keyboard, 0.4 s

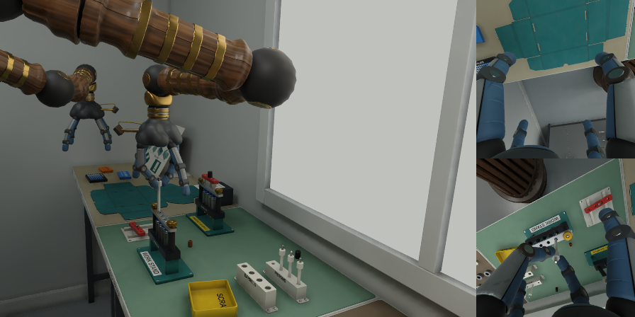R -213 287 1020, 0 100 0, 67 0 74, 9, tips 0 -14 177, 116 0 177, 0 14 178, -116 0 177. L -610 280 1529, 0 100 0, 88 0 -48, 195, tips 0 110 179, 110 0 179, 0 -110 179, -110 0 179. Camera 520, 1 20 98, 100 -4 0

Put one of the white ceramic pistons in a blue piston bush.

R> d1 f26 x9
